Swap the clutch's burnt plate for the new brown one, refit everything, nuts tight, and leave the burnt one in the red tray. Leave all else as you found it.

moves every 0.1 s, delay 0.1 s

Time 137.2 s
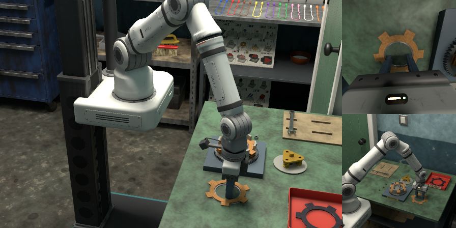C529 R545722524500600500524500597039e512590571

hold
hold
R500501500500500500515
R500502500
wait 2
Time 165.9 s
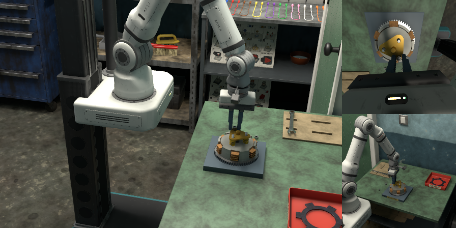C529 R553697576500600500401500515016e506565608

R500499500
hold
hold
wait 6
R500498500500514500500
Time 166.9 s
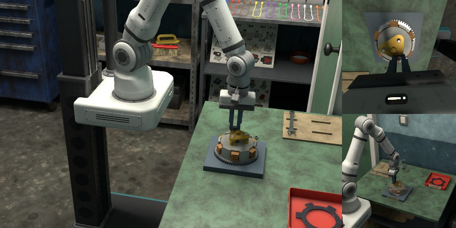C529 R553697576500600500401500515012e506565608

R500498500500529500500
R500498500500543500500
R500498500499552500500
R500498500499557500500
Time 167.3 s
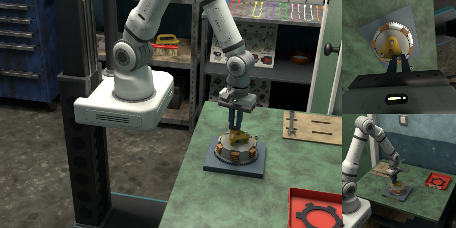C529 R553697576500600500417500556012e506565608

R500498500500558500500
R499498500500558500500
R499498500500558500500
R499498500500558500500
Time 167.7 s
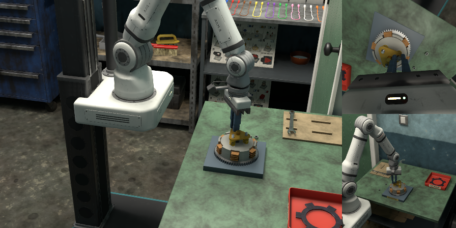C529 R553697576500600500485500599012e506565608

R499499501500558500500
R499499501500559500500
R499499501500559500500
R499498501500558500500
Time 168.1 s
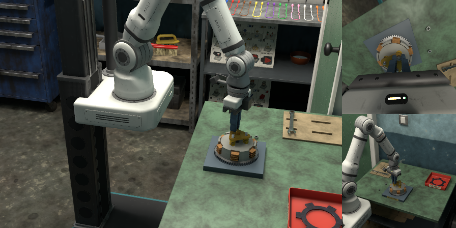C529 R553697576500600500562500578012e506565608

R499498501500558500500
R499498501500558500500
R500498501500558500500
R500498501500558500500
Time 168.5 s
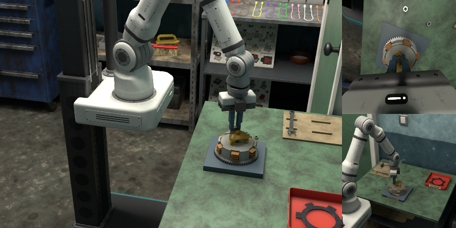C529 R553697576500600500600500508012e506565608

R500498501500558500500
R500499501500558500500
R500499501500557500500
R500498501500550500500
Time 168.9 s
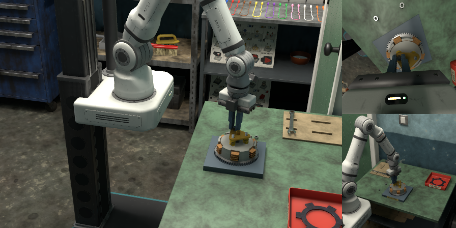C529 R553697576500600500574500433012e506565608

R500498501500539500500
R500498501500522500500
hold
hold
